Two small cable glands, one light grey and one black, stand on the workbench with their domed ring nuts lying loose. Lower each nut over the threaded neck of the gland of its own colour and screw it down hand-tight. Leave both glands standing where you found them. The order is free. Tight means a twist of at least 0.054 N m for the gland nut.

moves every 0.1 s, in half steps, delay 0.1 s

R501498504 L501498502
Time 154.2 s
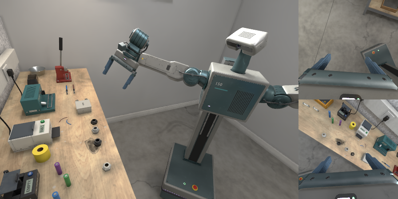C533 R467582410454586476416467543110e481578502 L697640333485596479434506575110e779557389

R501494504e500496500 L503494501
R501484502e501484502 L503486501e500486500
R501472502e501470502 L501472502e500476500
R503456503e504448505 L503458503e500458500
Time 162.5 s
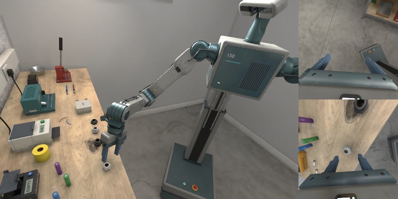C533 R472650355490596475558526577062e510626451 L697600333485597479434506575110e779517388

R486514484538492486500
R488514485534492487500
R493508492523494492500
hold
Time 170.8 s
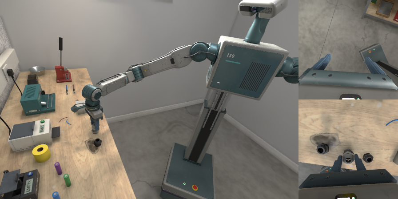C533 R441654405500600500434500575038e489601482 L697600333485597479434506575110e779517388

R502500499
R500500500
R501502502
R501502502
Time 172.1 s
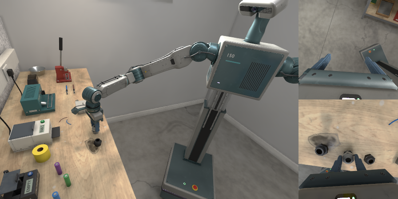C533 R442657405500600500435500576038e490603481 L697600333485597479434506575110e779517388

R501508502500620500500
R501508502500630500500
R501508502500632500500
R501508502500634500500
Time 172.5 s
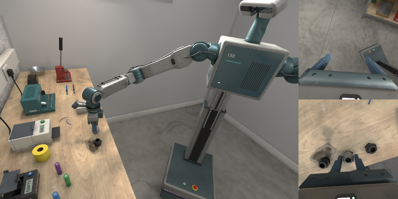C533 R442657405500600500493500600038e490603481 L697600333485596479434506575110e779517388

R501508502500634500500
R501508502500634500500
R501508502500634500500
R501508502500634500500
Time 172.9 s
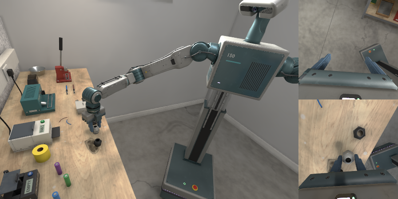C533 R442657405500600500569500572038e490603481 L697600333485596479434506575110e779517388

R501508502500634500500
R501508502500634500500
R501508502500634500500
R501508502500632500500
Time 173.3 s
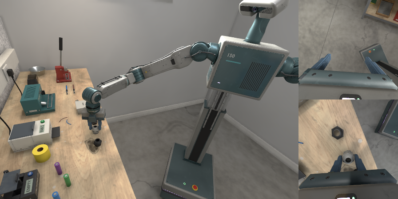C533 R442657405500600500600500497038e490603481 L697600333485596479434506575110e779517388

R501508502500632500500
R501508502500634500500
R501508502500634500500
R501508502500634500500
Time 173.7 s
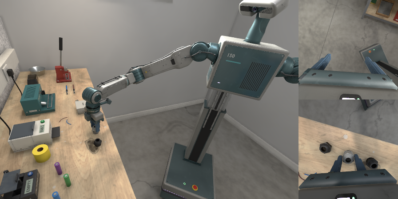C533 R441657405500600500565500424038e490603481 L697600333485596479434506575110e779517388

R501508502500634500500
R501508502500634500500
R501508502500634500500
R501508502500634500500
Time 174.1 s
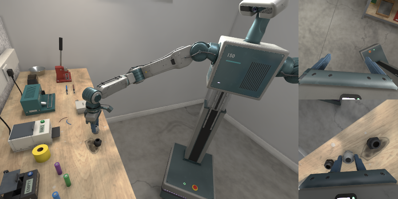C533 R441657405500600500477500403038e490603481 L697600333485596479434506575110e779517388

R501508502500634500500
R501508502500632500500
R501508502500632500500
R501506502500628500500
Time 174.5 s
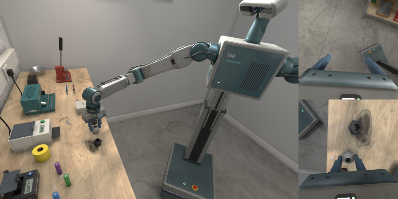C533 R441657405500600500418500443038e490603481 L697600333485596479434506575110e779517388

R501504502500604500500
R501502502500574500510
R501500502500540500509
hold
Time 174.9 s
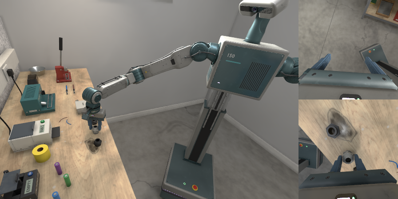C533 R442657405500600500400500509038e490603481 L697600333485597479434506575110e779517388

hold
R501498502500494500500
R503496501500456500500
R503496501500414500500
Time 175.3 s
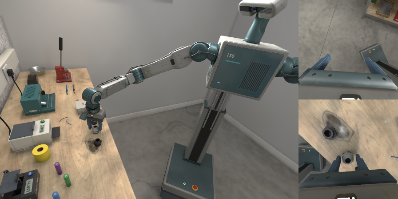C533 R441658405500600500401500512047e490603481 L697600333485597479434506575110e779517388

R503494501500386500500
R501494502500376500500
R501496502500374500500
R501498502500374500500
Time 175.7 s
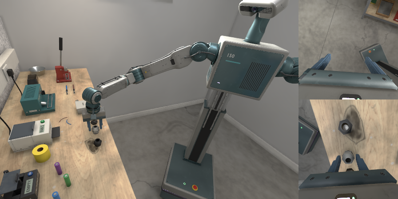C533 R441657405500600500412500452047e490603481 L697600333485597479434506575110e779517388

R501498502500374500500
R501498502500374500500
R501496502500374500500
R503496501500374500500
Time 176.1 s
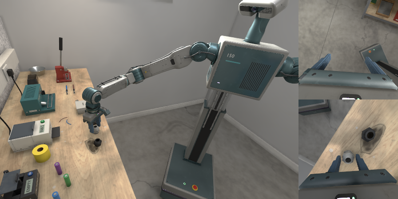C533 R441657405500600500482500402047e490603481 L697600333485597479434506575110e779517388

R503496501500374500500
R501498502500374500500
R501498502500374500500
R501498502500374500500
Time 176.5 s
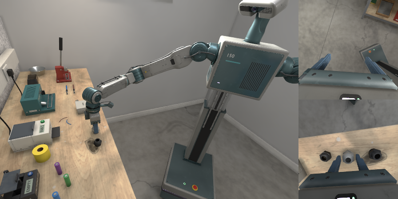C533 R441657405500600500549500413047e490603482 L697600333485597479434506575110e779517388

R501498502500374500500
R501498502500374500500
R503496501500374500500
R503496501500374500500
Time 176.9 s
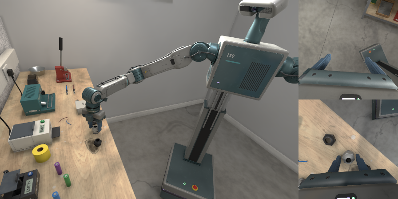C533 R441657405500600500597500474047e490603481 L697600333485597479434506575110e779517388

R503496501500374500500
R501498502500376500500
R501498502500390500500
R501498502500410500500
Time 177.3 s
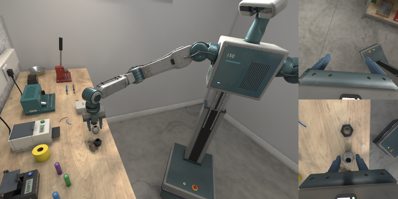C533 R441657405500600500586500551047e490603481 L697600333485597479434506575110e779517388

R501496502501444502500
hold
hold
R503498503500500500477
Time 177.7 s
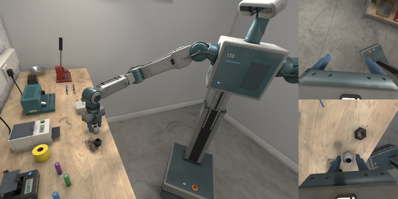C533 R441657405500600500558500581047e490603481 L697600333485597479434506575110e779517388

hold
hold
hold
hold
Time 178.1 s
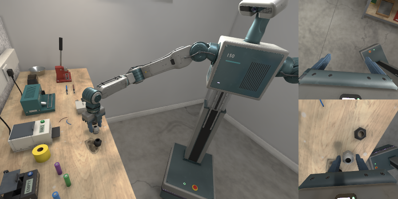C533 R442657405500600501558500581047e490603481 L697600333485597479434506575110e779517388

hold
hold
hold
R501502502498516501500
R501506502498538501500
